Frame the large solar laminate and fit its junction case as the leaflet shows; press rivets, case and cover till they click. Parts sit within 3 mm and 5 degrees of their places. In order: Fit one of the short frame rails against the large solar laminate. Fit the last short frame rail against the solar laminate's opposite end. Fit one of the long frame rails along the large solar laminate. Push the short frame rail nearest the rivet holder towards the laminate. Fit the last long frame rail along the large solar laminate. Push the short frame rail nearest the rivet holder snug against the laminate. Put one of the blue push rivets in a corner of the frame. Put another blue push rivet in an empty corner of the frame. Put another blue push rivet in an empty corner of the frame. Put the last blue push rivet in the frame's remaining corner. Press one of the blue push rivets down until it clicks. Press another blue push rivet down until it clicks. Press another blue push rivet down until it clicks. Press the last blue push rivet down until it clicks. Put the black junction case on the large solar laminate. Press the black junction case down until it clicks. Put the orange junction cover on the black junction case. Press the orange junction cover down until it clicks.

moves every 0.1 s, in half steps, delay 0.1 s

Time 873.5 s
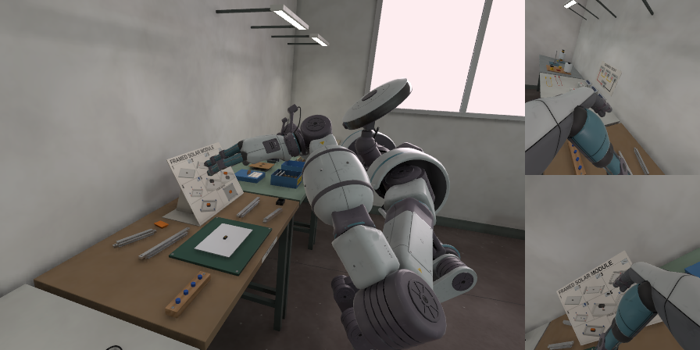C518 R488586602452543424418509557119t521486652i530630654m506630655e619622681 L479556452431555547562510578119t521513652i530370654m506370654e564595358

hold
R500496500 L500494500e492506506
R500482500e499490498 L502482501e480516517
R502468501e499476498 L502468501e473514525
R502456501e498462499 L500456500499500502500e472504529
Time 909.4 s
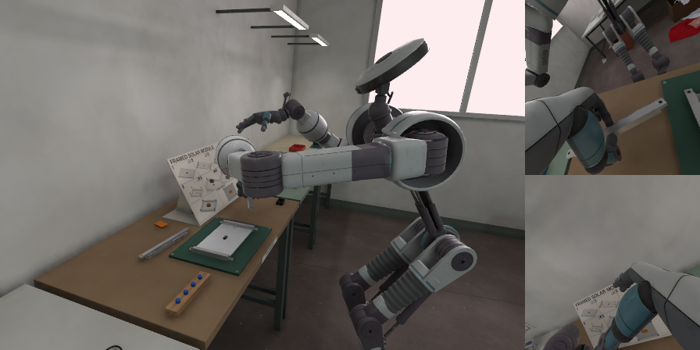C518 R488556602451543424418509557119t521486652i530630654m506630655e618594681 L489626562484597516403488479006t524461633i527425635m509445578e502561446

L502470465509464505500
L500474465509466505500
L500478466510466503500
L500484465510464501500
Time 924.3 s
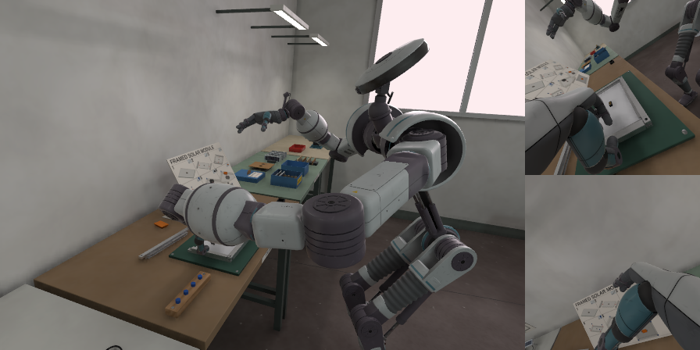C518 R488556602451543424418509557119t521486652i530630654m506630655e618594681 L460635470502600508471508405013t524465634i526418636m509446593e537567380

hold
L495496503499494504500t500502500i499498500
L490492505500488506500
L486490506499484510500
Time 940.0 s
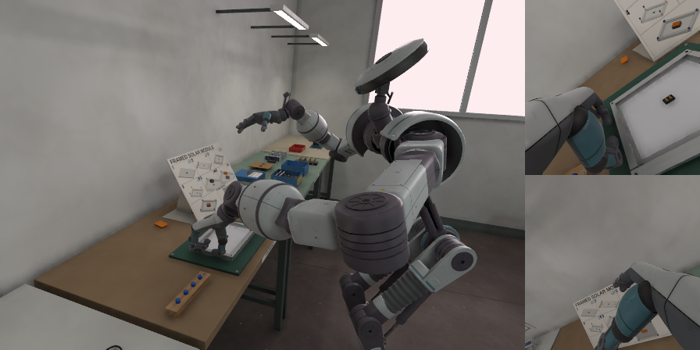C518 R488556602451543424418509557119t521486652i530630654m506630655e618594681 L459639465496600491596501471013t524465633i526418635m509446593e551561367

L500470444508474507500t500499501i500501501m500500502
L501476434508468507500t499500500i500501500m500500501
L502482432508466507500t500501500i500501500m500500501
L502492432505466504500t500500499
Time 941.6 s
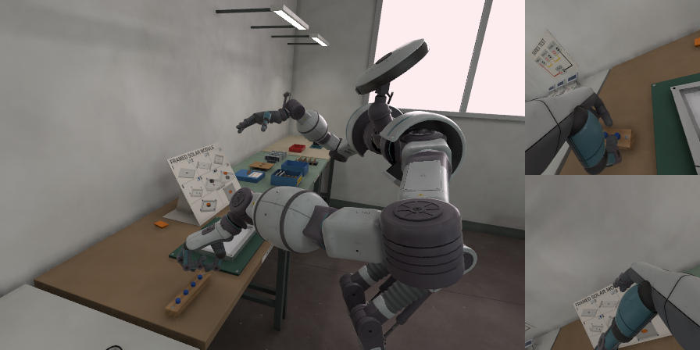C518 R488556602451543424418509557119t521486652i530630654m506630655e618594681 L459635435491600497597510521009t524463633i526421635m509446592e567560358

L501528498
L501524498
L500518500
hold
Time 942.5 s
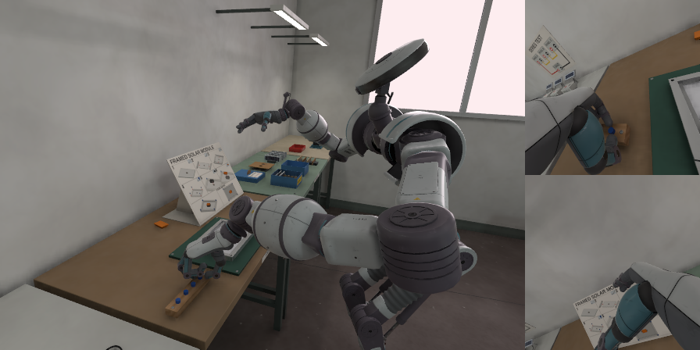C518 R488556602451543424418509557119t521486652i530630654m506630655e618594681 L459641435491600497597510521007t524462633i526423635m509446592e567562358

Li501505500
Lt501498500i501505500
Lt501498500i500499500
Lt500501500i500501499
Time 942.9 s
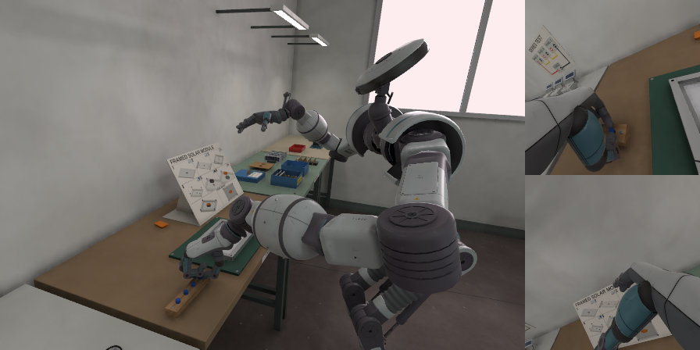C518 R488556602451543424418509557119t521486652i530630654m506630655e618594681 L459641435491600497597510521001t524458633i527427636m509446592e567562358

Lt500499499i500503498m500500498
Lt501498499i501506498m500501496
hold
L500496500t501497499m500500496
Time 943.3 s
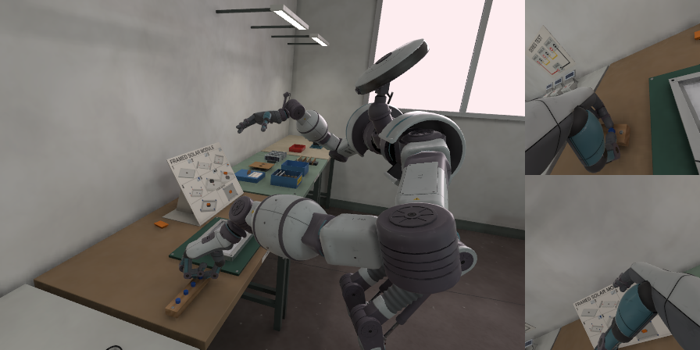C518 R488556602451543424418509557119t521486652i530630654m506630655e618594681 L459641435491600497597510521000t524457633i527428635m509446590e567562358

L500484500m500500496
L499470502t500496499i500504499m500500496
L501462502m500500496
L502462513501500504500e501486498
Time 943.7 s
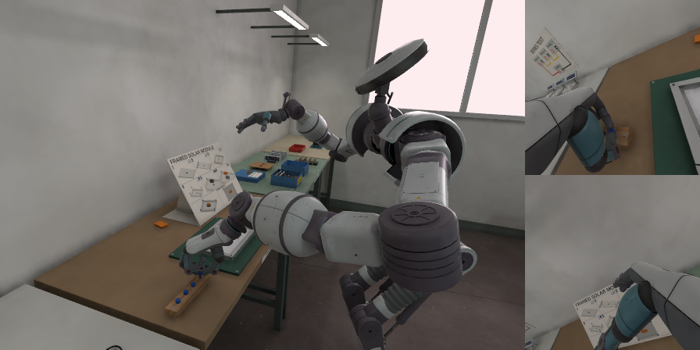C518 R488556602451543424418509557119t521486652i530630654m506630655e618594681 L459636435491600497597510521000t524458633i527429635m509446585e567562358

L504466537501500511500t501496498i501505498m500500496e491492503
L506470564501500517500e478502510
L507472586499500523500
L505474600501500523500i501504498m500498498
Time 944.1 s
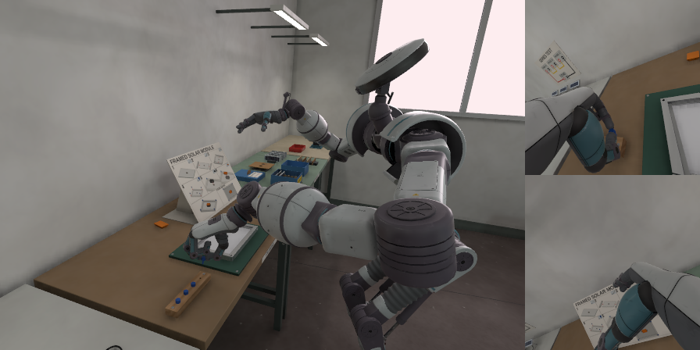C518 R488556602451543424418509557119t521486652i530630654m506630655e618594681 L459629445481598498596519521000t524458633i527429635m509446580e565560359

L506480604502502520500e442528539
L505486606504502516500e433526549
L505492606503500509500e430528552
L505498608505500504500e425526563
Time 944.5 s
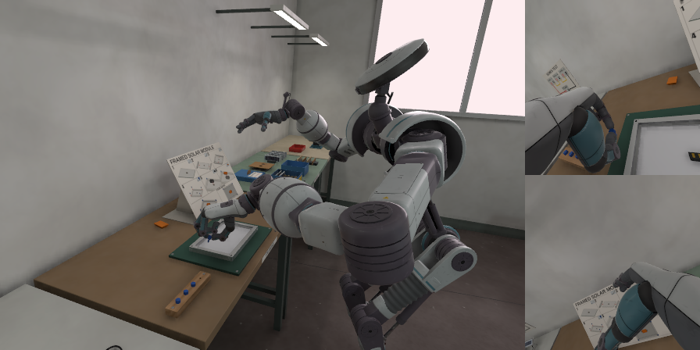C518 R488556602451543424418509557119t521486652i530630654m506630655e618594681 L460624468467595501592532521001t524458633i527429635m509444579e553566367

L503500607506502502500e428524566
L501500607505502497500e429522570
L502502605504502495500e429520577
L502504605503500490500e429516583
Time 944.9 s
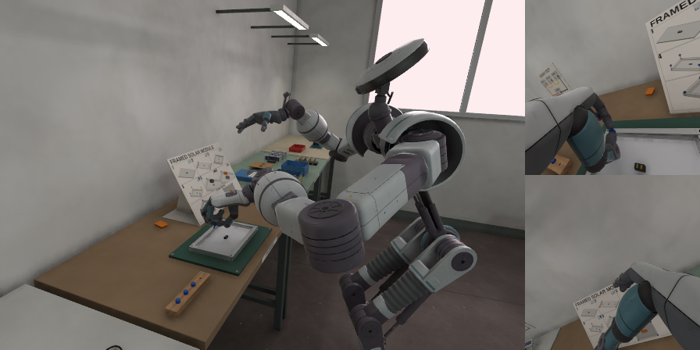C518 R488556602451543424418509557119t521486652i530630654m506630655e618594681 L461624492468595504593531522001t524458633i527429635m509444579e537571381

L498506602501500484500e431512590
L497506599497500474500e432504594
L498510598495500469500e434500599
L496510589495500469500e444498596
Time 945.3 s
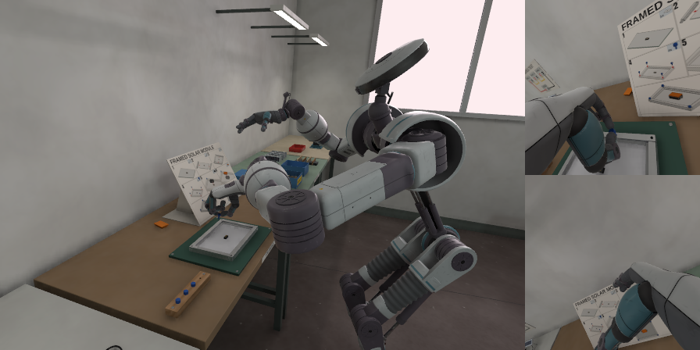C518 R488556602451543424418509557119t521486652i530630654m506630655e618594681 L462626514482598504596516522001t524458633i527429635m509444579e522574401

L496510576494500471500e456498585
L499514552496500480500
L501520525498502491500
L500520506
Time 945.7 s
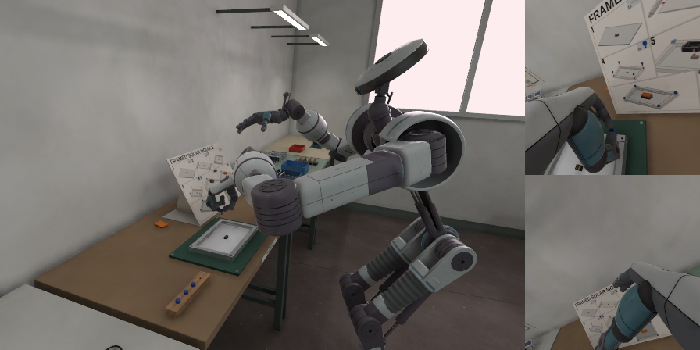C518 R488556602451543424419509557119t521486652i530630654m506630655e618594681 L462629528500600500598500522001t524458633i527429635m509444579e512574419

L498510499500500500500
hold
hold
L502508501
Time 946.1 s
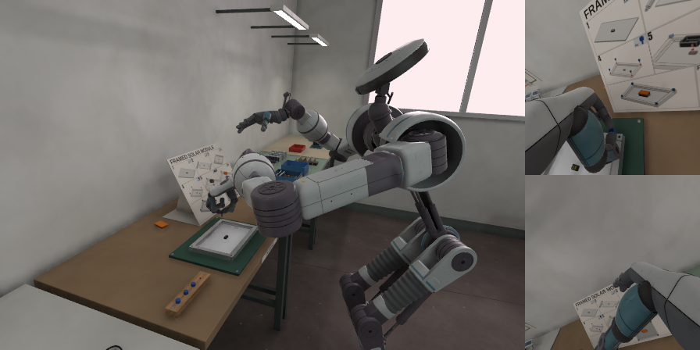C518 R488556602451543424418509557119t521486652i530630654m506630655e618594681 L462631529501600500598499521001t524458633i527429635m509444579e512575421

L502514499
L501516498
L501516498
L500516500
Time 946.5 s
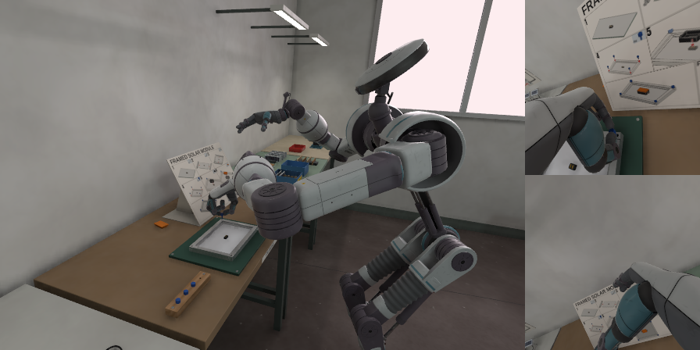C518 R488556602451543424418509557119t521486652i530630654m506630655e618594681 L462634529501600500598499521001t524458633i527429635m509444579e512577420

L500512500
L500508500
hold
hold
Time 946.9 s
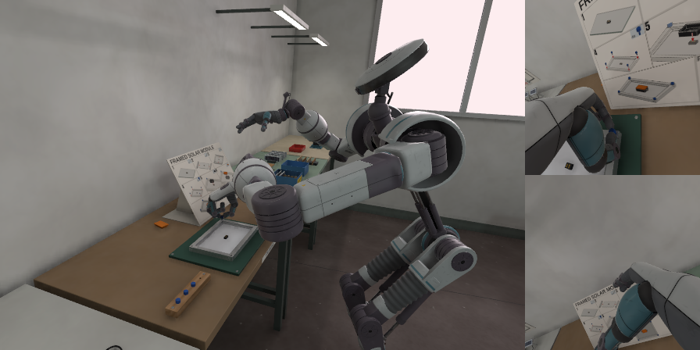C518 R488556602451543424418509557119t521486652i530630654m506630655e618594681 L462636529501600500598499521001t524458633i527429635m509444579e513578420

hold
L500506500
L500512500
L500510500e500498500
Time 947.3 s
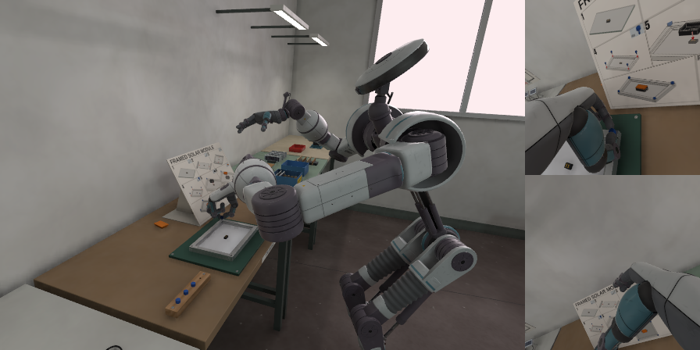C518 R488556602451543424418509557119t521486652i530630654m506630655e618594681 L462637529501600500598499521001t524458633i527429635m509444579e513579421

L500504500
hold
hold
Lt501497499i500503499
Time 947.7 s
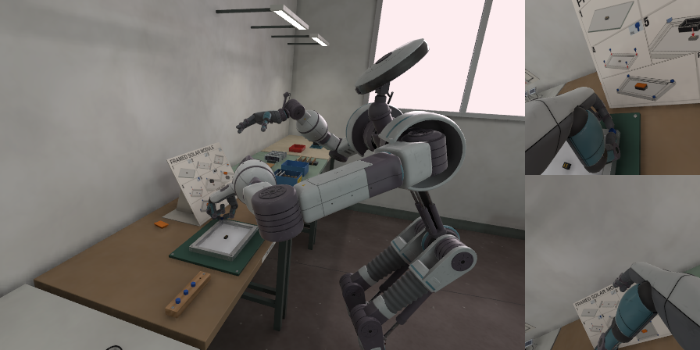C518 R488556602451543424418509557119t521486652i530630654m506630655e618594681 L462638529501600500598499521001t524458633i527429635m509444579e513578421

Lt500499500i500501500
Lt500501500i500499500
hold
Lt500501499
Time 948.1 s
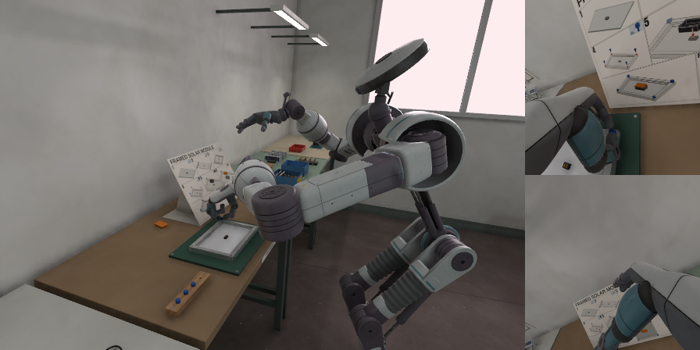C518 R488556602451543424418509557119t521486652i530630654m506630655e618594681 L462638529501600500598499521002t524459633i527428636m509444579e513578421

Li500499500
Lt500503500i500497500
Lt500505500i499492499m500501504
Li499494500m500500507
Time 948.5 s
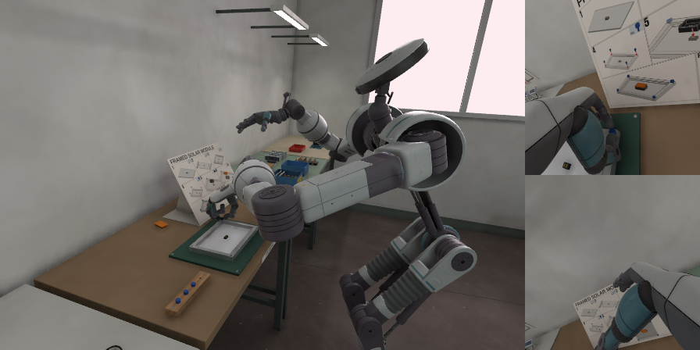C518 R488556602451543424418509557119t521486652i530630654m506630655e618594681 L462638529501600500598499521004t524460633i527427636m509444579e513578421

Lt500501500m500500507
Lm500500508
L500490500m500501506
L501478498m500501505
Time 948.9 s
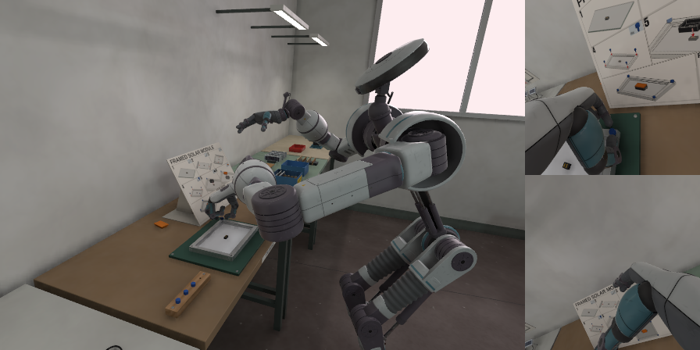C518 R488556602451543424418509557119t521486652i530630654m506630655e618594681 L462638529501600500598499521010t524463633i526421635m509445587e513578421

L500470487501500504500
L500468471502500509500m500500502
L500468444504500520500e525484437
L502472419506500529500e542484410
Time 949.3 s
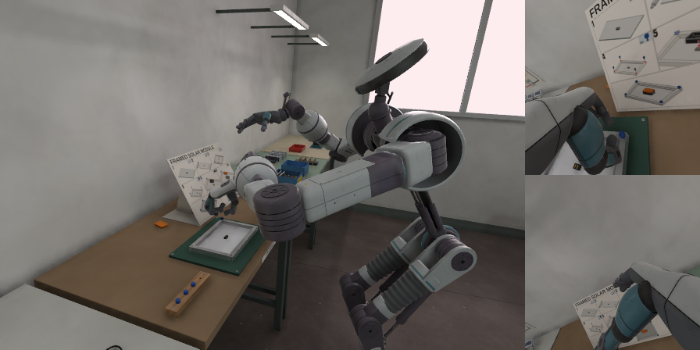C518 R488556602451543424418509557119t521486652i530630654m506630655e618594681 L462632526497600500598502521009t524463633i526421636m509446592e514576417

L502476402505500531500e556488398
L502476398506500529500e567492397
L500482398503500524500e571492402
L498488397499500516500e571486411
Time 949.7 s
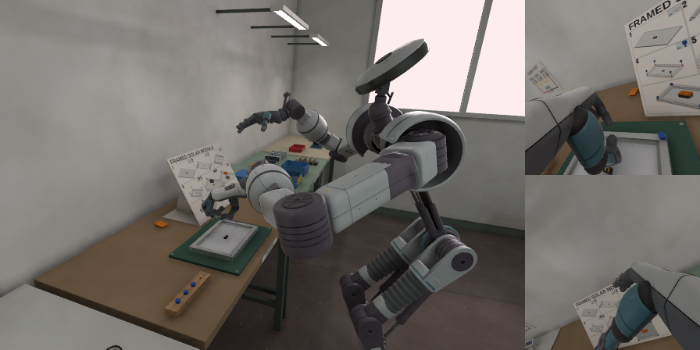C518 R488556602451543424418509557119t521486652i530630654m506630655e618594681 L461625503473596505594525522009t524463633i526421636m509446593e525573396

L494494396497500510500e571482419
L494496396496500505500e571478425
L495500394495498503500e569476431
L495500394494498500500e569476437
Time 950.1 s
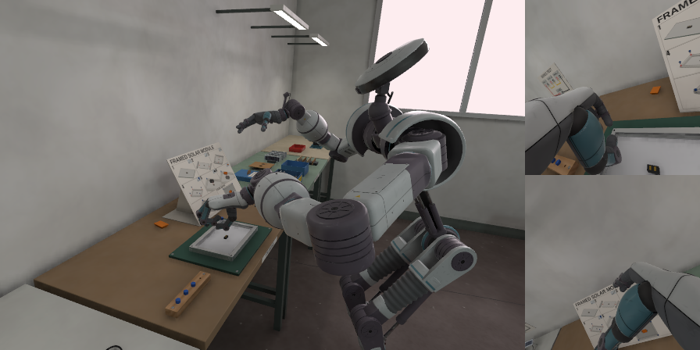C518 R488556602451543424418509557119t521486652i530630654m506630655e618594681 L460624483467594503592532521009t524463633i526421636m509446593e540570378

L495502394494498498500e572476440
L492504395495500494500e570474448
L492510395497500491500e566474455
L490512395498498487500e562476460
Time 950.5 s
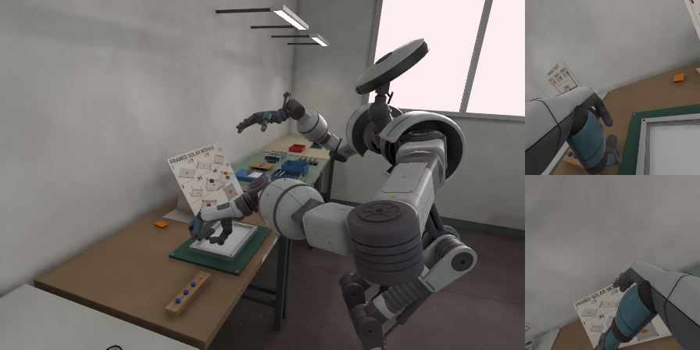C518 R488556602451543424418509557119t521486652i530630654m506630655e618594681 L458624460468595499593531521009t524463633i526421636m509446593e556564365

L490514395498498480500e554476468
L488518400499500477500e543476475
L491520414501500477500
L492516429501500482500
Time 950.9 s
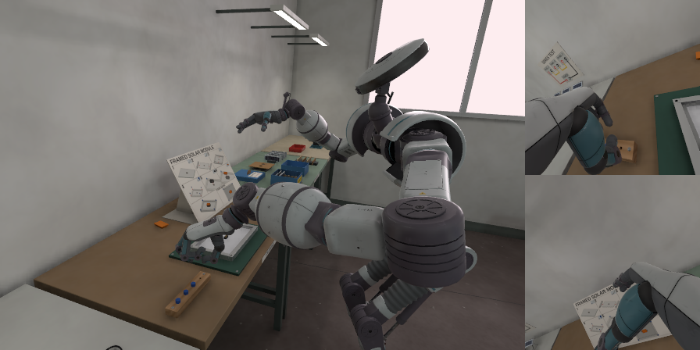C518 R488556602451543424418509557119t521486652i530630654m506630655e618594681 L456629435484599497596516521009t524463633i526421636m509446593e568559357

L496520459501500490500
L499524483
L499518498
hold
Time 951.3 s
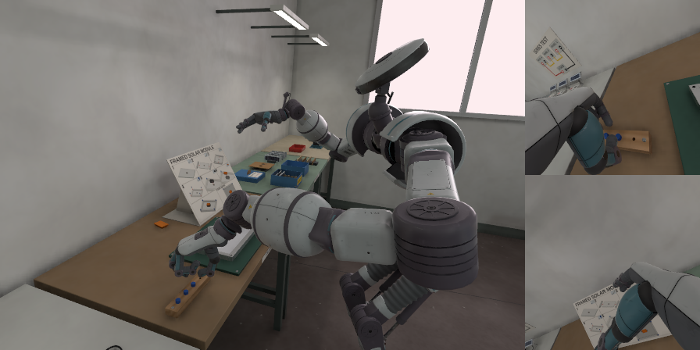C518 R488556602451543424418509557119t521486652i530630654m506630655e618594681 L456633427491600498597510521009t524463633i526421636m509446593e571558356

hold
hold
L502510499
L502520499
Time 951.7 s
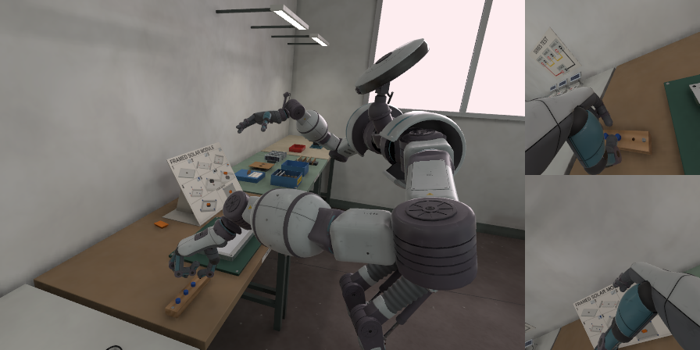C518 R488556602451543424418509557119t521486652i530630654m506630655e618594681 L456634427490600498597510521009t524463633i526421636m509446593e571559356

L502528501
L500528500
L500524500
L500518500
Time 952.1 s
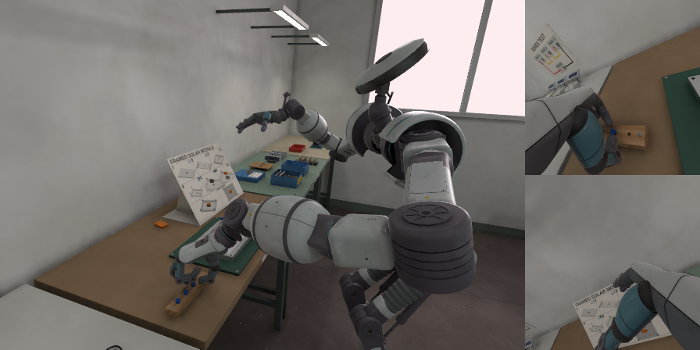C518 R488556602451543424418509557119t521486652i530630654m506630655e618594681 L456639427490600498597510521009t524463633i526421636m509446593e571561356

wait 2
Lt501500501
hold
Lt501499501i500502500
Lt500496501i500505500
L498504499498500499500i500505500
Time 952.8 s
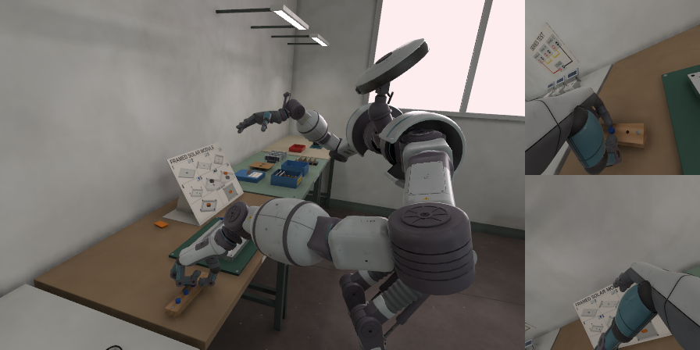C518 R488556602451543424418509557119t521486652i530630654m506630655e618594681 L456641427490600498597510521009t524463633i526421636m509446593e570561356

Lt500496500i500505500
Li500500499
Lt500497500
Lt500497501i500499500
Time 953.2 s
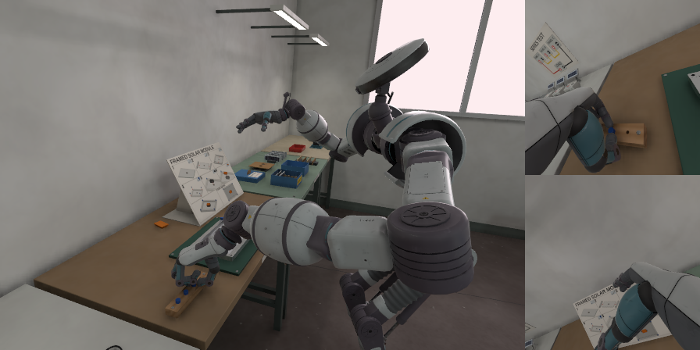C518 R488556602451543424418509557119t521486652i530630654m506630655e618594681 L456641427491600497597510521003t524459633i527426636m509446593e570561356

hold
Lt500497500
Lt500501500
Lt501499499i501503498m500500498
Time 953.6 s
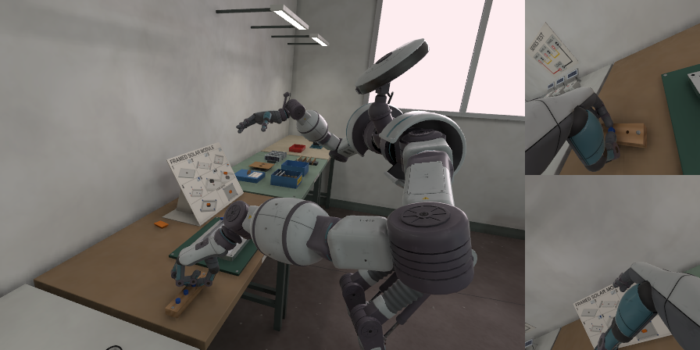C518 R488556602451543424418509557119t521486652i530630654m506630655e618594681 L456641427491600497597510521001t524456633i527424636m509446593e570561356

Lt501498499i501505498m500501496
L500500500e498492499
L500490500t501497499m500500496
L500480500m500500496
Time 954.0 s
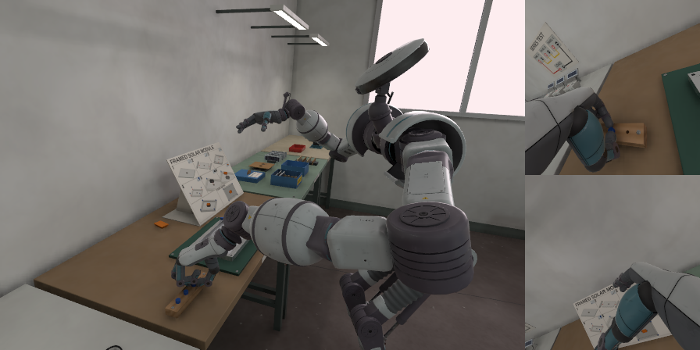C518 R488556602451543424418509557119t521486652i530630654m506630655e618594681 L456641427491600497597510521000t524456632i527426635m509446590e570561356

L500468500m500500496
L501464502m500500496
L509466517501500504500
L518468537501500511500t500496499i500503499m500500496
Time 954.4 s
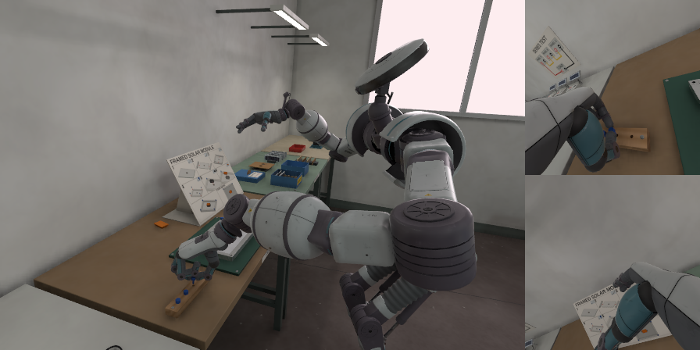C518 R488556602451543424418509557119t521486652i530630654m506630655e618594681 L456636427490600497597510521000t524456632i527427635m509446585e571559356

L528470559499500516500
L538474576498500520500m500499497e488506507
L543478586500500521500e480510511
L544480591501500519500e470518516
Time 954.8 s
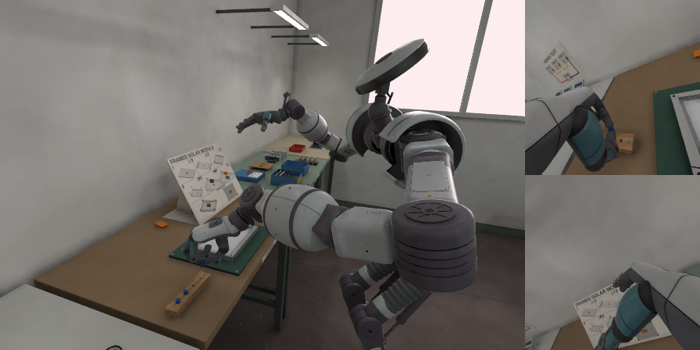C518 R488556602451543424418509557119t521486652i530630654m506630655e618594681 L461628439479598497595521521000t524456633i527427635m509446581e570559356

L544486591502500513500t501496499i501504499m500499499e463522520
L541490592504500507500e452522527
L541496592503502503500e445524536
L541500592504502501500e439524542
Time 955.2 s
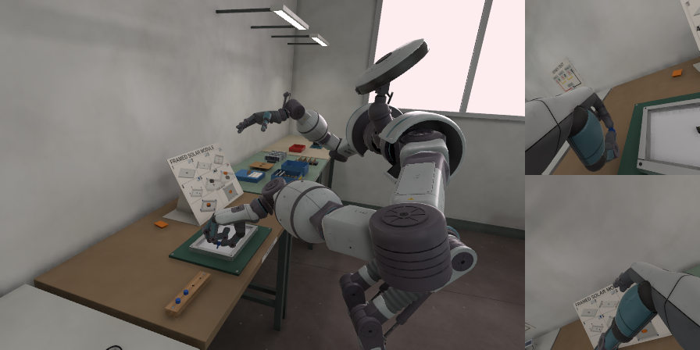C518 R488556602451543424418509557119t521486652i530630654m506630655e618594681 L471624458468595499592532522000t524456633i527427635m509445579e563564360

L541500592504500499500e436528545
L541502592505502497500e434528551
L541502592504502493500e433528557
L541504592503500489500e427526568
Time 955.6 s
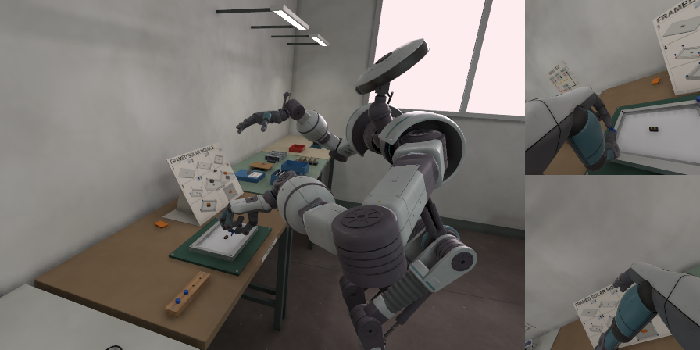C518 R488556602451543424418509557119t521486652i530630654m506630655e618594681 L480624479468595503593531522000t524456633i527427635m509444579e549570370

L539506591501500484500e422522579
L537508593498500479500e419520586
L533510591495500474500e422518591
L532512587495500469500e430516592
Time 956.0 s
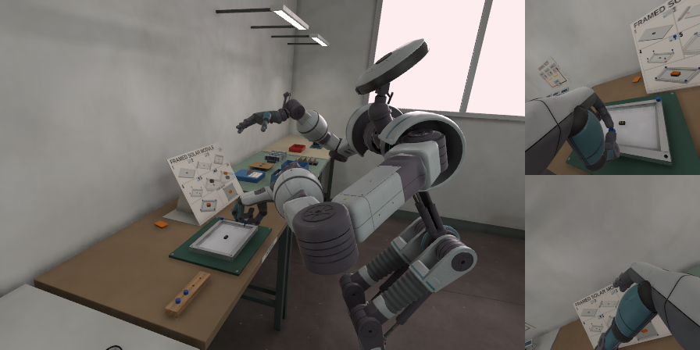C518 R488556602451543424418509557119t521486652i530630654m506630655e618594681 L488625496476597504595522522000t524456633i527427635m509444579e533575387

L529514576496500472500e445516584
L524514559496500478500
L513518533498500487500
L505522512
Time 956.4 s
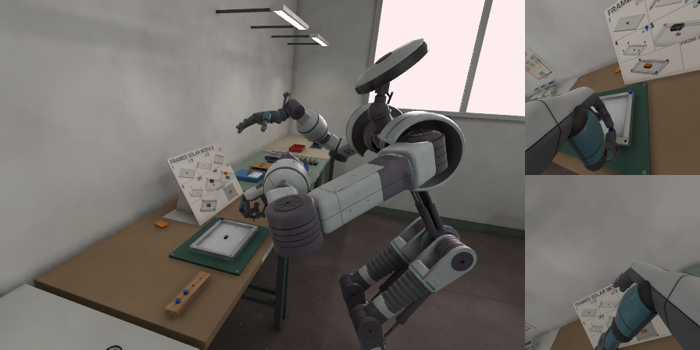C518 R488556602451543424418509557119t521486652i530630654m506630655e618594681 L496629515498600500598502522000t524456633i527427635m509444579e520579405

L502516501
hold
hold
hold
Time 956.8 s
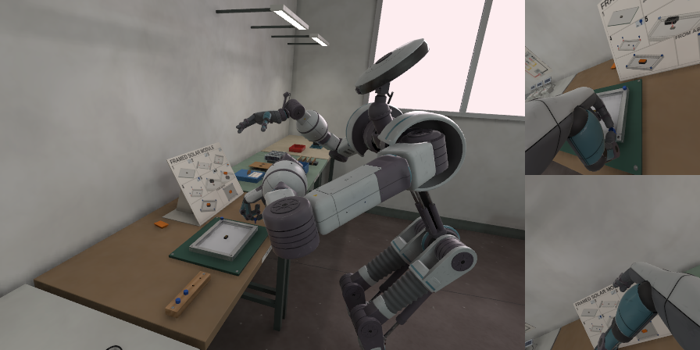C518 R488556602451543424418509557119t521486652i530630654m506630655e618594681 L497632517501600500598499522000t524456633i527427635m509444579e520581407

L500506500501500498500
L498514499
L498516499
L500514500
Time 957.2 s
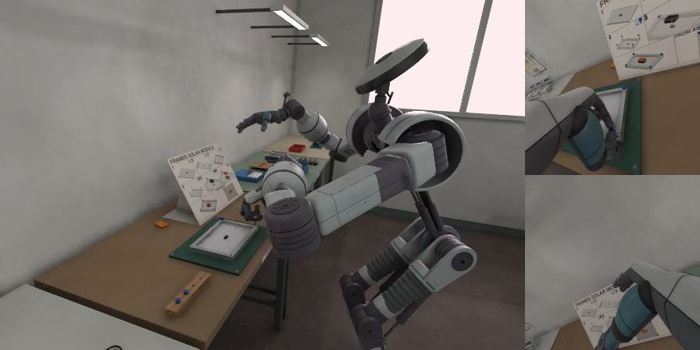C518 R488556602451543424418509557119t521486652i530630654m506630655e618594681 L497633517501600500598498522000t524456633i527427635m509444579e521582407

L500512500
L500512500
L501512498
Le498496499
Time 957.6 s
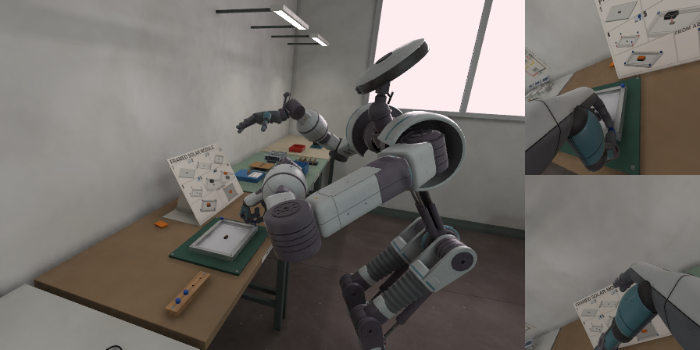C518 R488556602451543424418509557119t521486652i530630654m506630655e618594681 L497635517501600501598499522000t524455633i527427635m509444579e521583407

hold
L500508500
L500506500
L500500500
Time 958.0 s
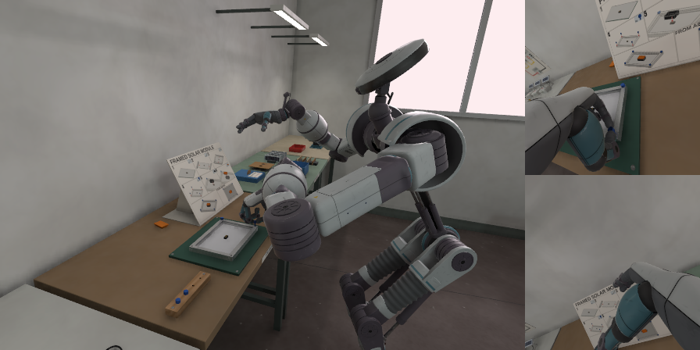C518 R488556602451543424418509557119t521486652i530630654m506630655e618594681 L497635517501600501598499522000t524455632i527427635m509444579e521582407

L500490500
L500484500
L500480500
L500486500
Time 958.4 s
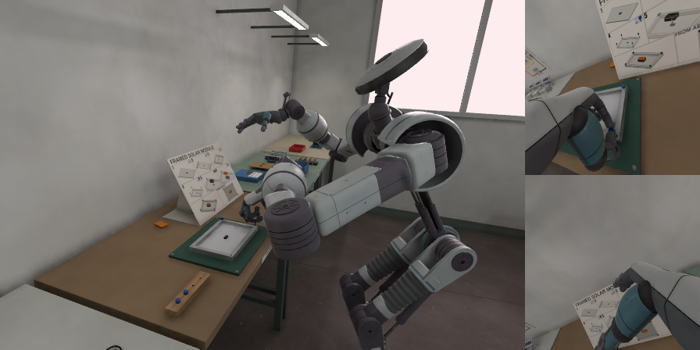C518 R488556602451543424418509557119t521486652i530630654m506630655e618594681 L497633517501600500598499522000t524456633i527427635m509444579e520581407

hold
hold
hold
L499508498498502499500
L497514497
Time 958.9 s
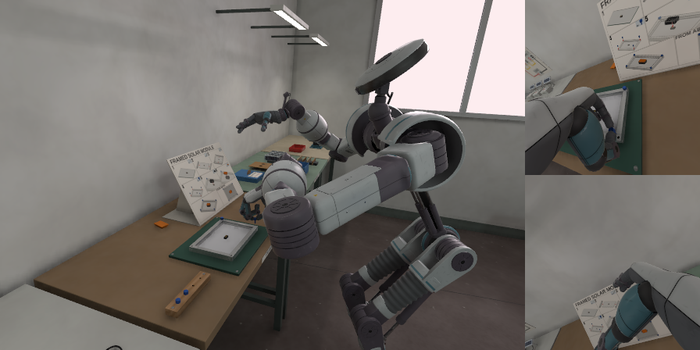C518 R488556602451543424418509557119t521486652i530630654m506630655e618594681 L497632517501600500598499522000t524456633i527427635m509444579e520581407

L499516498
L498516499t502496498
L500514500
L500512500
